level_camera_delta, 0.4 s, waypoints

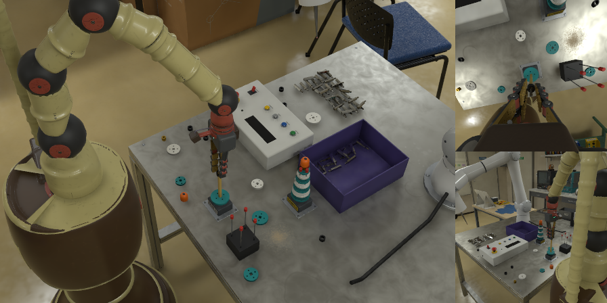R -29 1308 1102, -4 100 -1, 39 0 -92, 18. Base. Camera 1498, 0 74 67, 100 1 0

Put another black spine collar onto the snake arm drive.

R504574501491500520494 B500500500
